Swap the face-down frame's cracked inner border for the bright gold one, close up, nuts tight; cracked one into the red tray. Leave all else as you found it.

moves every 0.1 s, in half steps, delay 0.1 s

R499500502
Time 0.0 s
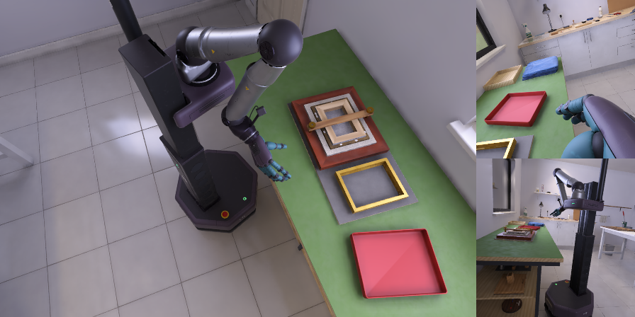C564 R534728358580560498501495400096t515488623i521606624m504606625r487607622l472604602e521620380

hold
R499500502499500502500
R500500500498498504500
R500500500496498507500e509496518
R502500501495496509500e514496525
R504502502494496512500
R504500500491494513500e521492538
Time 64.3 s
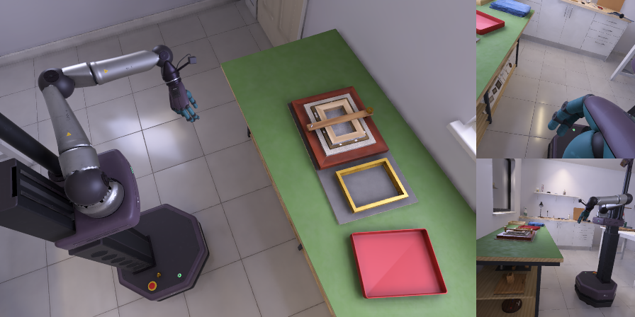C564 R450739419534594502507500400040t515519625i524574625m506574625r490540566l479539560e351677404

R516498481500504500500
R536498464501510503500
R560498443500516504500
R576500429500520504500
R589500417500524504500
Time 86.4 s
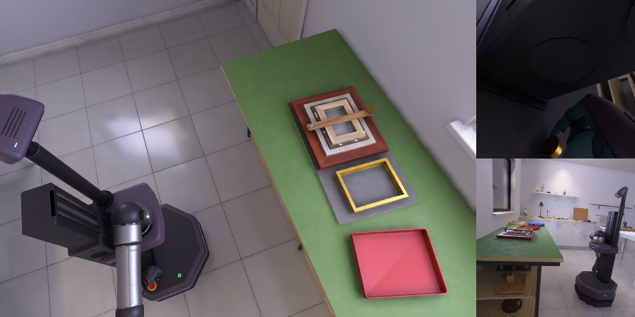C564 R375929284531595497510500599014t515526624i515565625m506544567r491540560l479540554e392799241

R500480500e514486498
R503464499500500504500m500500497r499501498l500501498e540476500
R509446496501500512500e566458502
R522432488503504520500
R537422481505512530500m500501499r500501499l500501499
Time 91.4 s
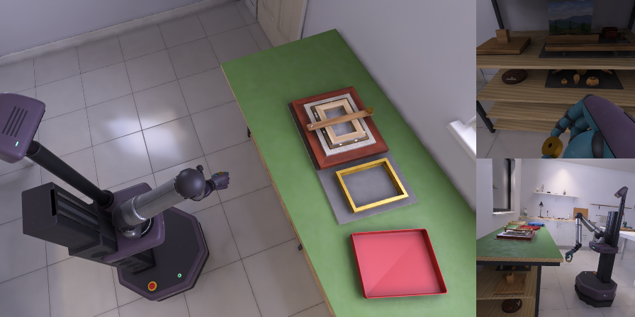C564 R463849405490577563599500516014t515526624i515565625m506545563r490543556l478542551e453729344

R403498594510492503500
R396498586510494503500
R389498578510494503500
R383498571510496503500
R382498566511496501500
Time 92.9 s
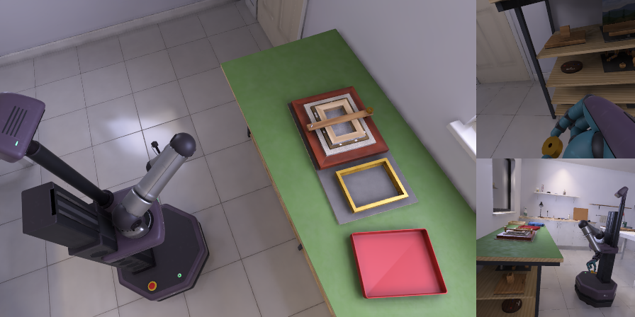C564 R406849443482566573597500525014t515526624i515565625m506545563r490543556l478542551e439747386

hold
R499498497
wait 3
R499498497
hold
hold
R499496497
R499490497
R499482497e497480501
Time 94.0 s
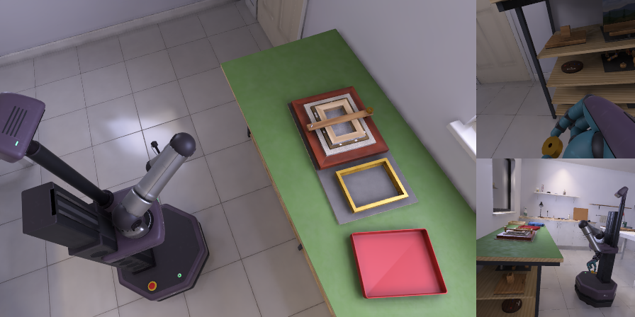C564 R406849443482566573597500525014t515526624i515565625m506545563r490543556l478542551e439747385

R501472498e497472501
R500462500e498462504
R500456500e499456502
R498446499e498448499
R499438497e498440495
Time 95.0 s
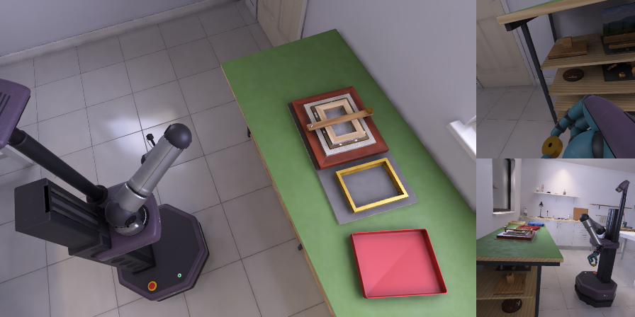C564 R406829443482566573597500525014t515527624i515566626m506545563r490543556l478542551e438726385

R498450499e500452500
R498454499e499456502
R498454499e499456502
R499452497e499454502
R499448497e500450500
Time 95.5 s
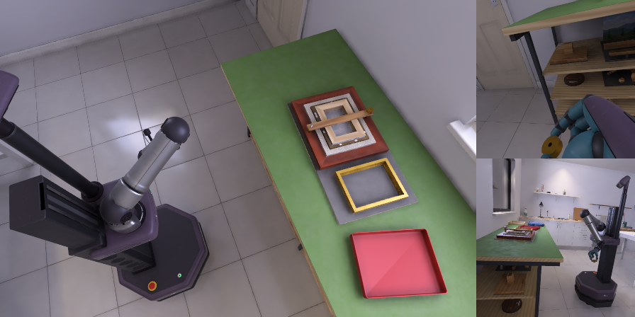C564 R406819443482566573597500525013t516527624i515566626m506545563r490543556l478542551e438716385

R499448497e500448500
R499448497e500450500
R501448498e500450500
R501448498e502452501
R498446499e500448500
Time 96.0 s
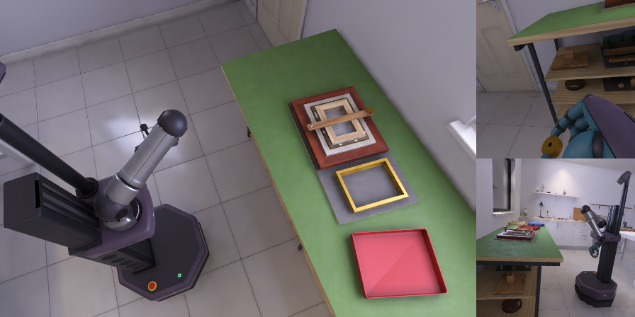C564 R406808443482566573597500525013t516527624i515566626m506545563r490543556l478542551e438705385

R498450499e499452502
R498448499e500450500
R499450497e500452500
R499450497e500452500
R499452497t500510498i502488497e499454502
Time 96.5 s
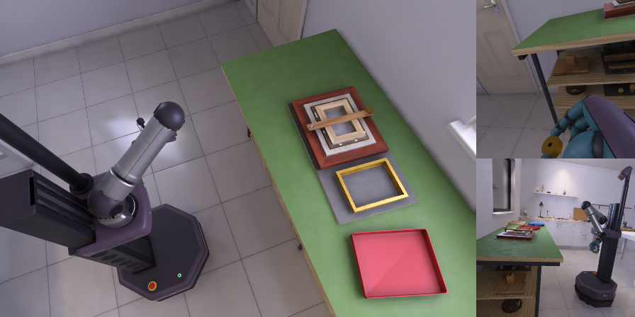C564 R406798443482566573597500525013t516527624i515566626m506545563r490543556l478542551e438694385

R499450497e500452500
R499450497e500452500
R499450497e500452500
R499450497e500452500
R499452497e499454502
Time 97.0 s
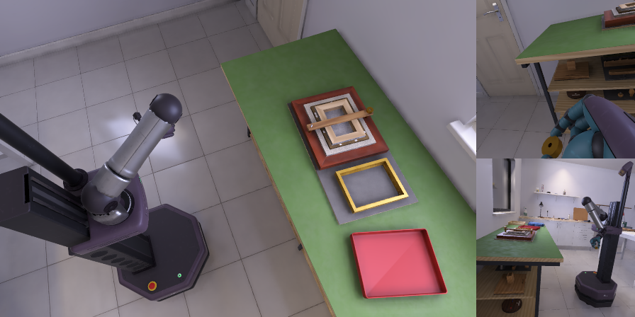C564 R406787443482566573597500525014t515526624i515565626m506545563r490543556l478542551e438684385

R499450497e499452502
R499448497e499450502
R498446499e500448500
R498448499e500450500
R499452497e500454500
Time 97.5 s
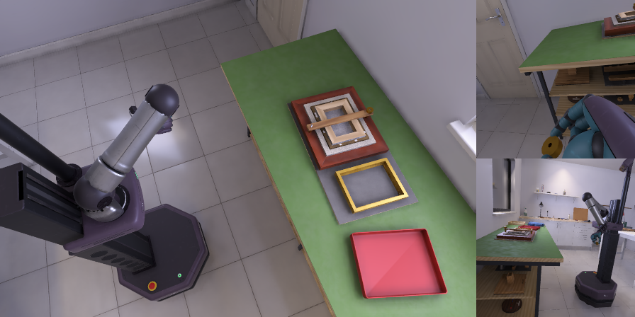C564 R406777443481566573597500525014t515526624i515565626m506545563r490543556l478542551e438673385

R499458497e501458503
R499466497e501466507
R499474497e501476507
R499484497
hold
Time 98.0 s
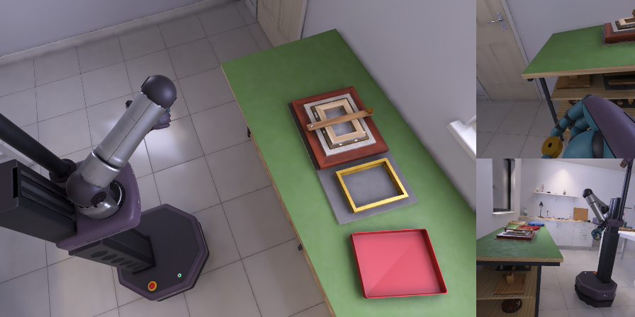C564 R406769443481566573597500525014t515526624i515565626m506545563r490543556l478542551e438667386

hold
hold
B503500500
B509500500
B518500500
B527500500
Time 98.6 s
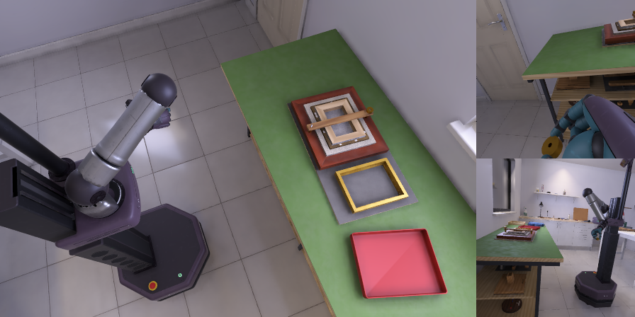C564 R408769444482566573597499525014t515526624i515565626m506545563r490543556l478542551e442667387

B535500500
B542501500
B548501500
B554501500
B559500500
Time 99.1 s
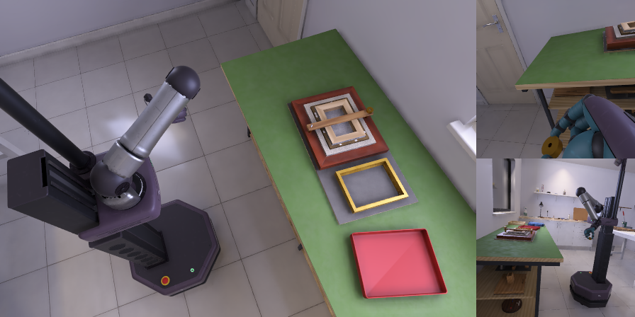C564 R428769452482566573597500525014t515526624i515565626m506545563r490543556l478542551e464666396

B562500500
Rt502511497i502489497 B565500500
B567501500
B568501500
B567501500
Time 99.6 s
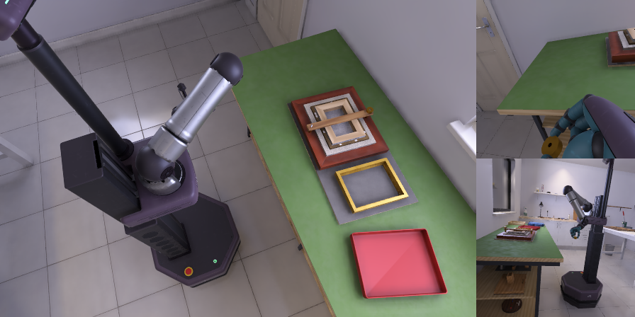C564 R461769464482566573597500525014t515526624i516565626m506545563r490543556l478542551e498666408

B565501500
B563500500
B560500500
B555500500
B549501500
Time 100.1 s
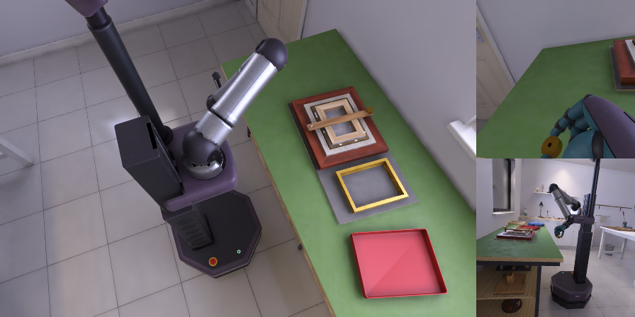C564 R494769477481566573597500525014t516526624i516565626m506545563r490543556l478542551e529666420

B542501500
B535500500
B528500500
B520500500
B511500500
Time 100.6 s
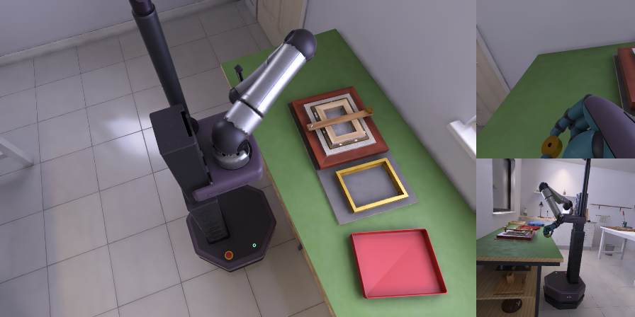C564 R512769484481566573597500525014t516526624i516565626m506545563r490543556l478542551e546666427

hold
hold
hold
hold
hold
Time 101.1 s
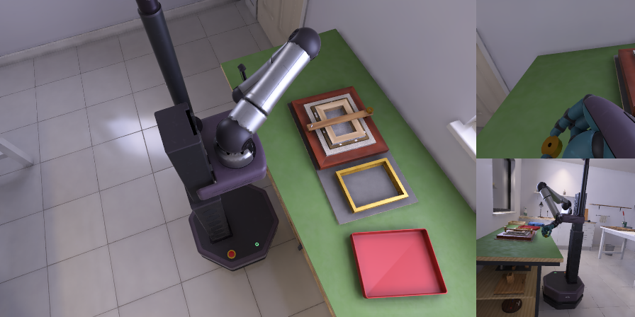C564 R514769484481566573597500525014t516526624i516565626m506545563r490543556l478542551e546666427

hold
hold
R503512499502500501500
R506528501
R513548502504500502500
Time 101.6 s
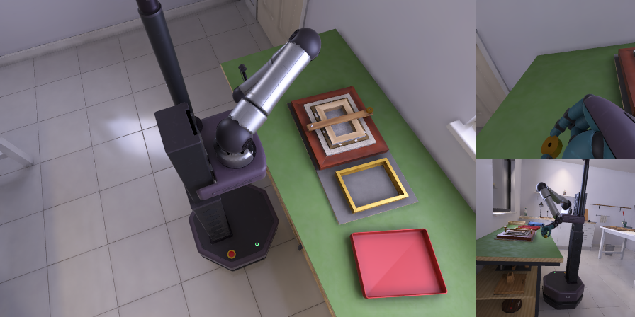C564 R514771485481565573597500525014t516526624i516565626m506545563r490543556l478542551e547668427

R513562502506500501500
R511568501
R507568499504500502500
R505556498
R502540496
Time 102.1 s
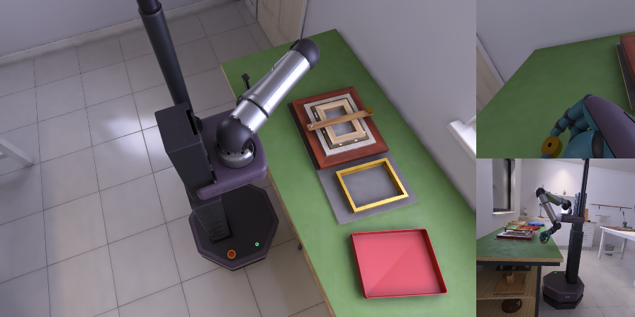C564 R517784486480563575597500525014t516526624i516565626m506545563r490543556l478542551e549682431

R499522497
hold
R499502497
hold
hold
hold
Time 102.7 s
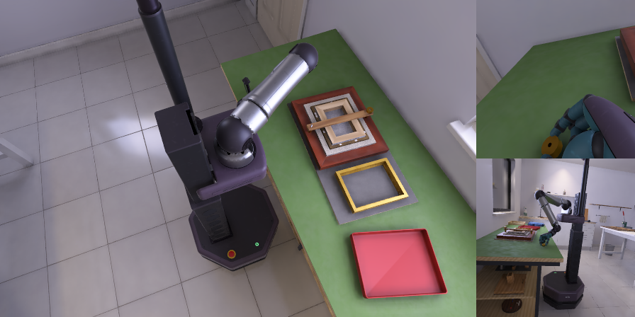C564 R517788485480563575597500525014t516526624i516565626m506545563r490543556l478542551e549685432

hold
R498502499
R498504499
R499506497
R499504497
R499504497
R499498497
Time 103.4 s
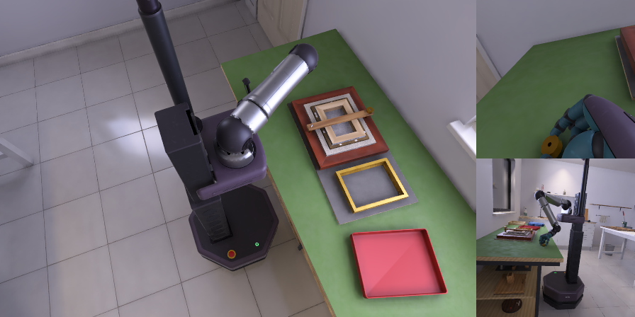C564 R517788485481563575597500525014t516526624i516565626m506545563r490543556l478542551e549686432

hold
hold
R498498499
hold
hold
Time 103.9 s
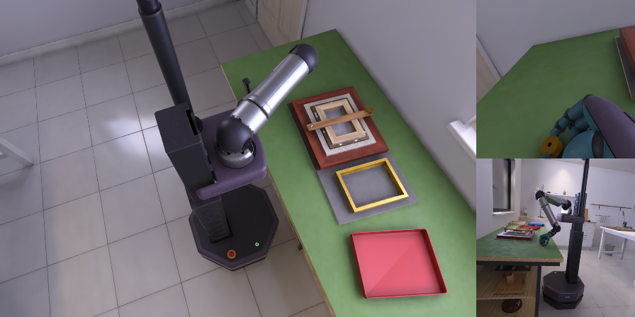C564 R517788485480563575597500525014t516526624i516565626m506545563r490543556l478542551e549686432

Rt500505499i500495499
Rt501500500i500499500
Rt500498500i500502500
Rt500496500i500504500
Rt499492500i500510499m500499503r500499502l500499501
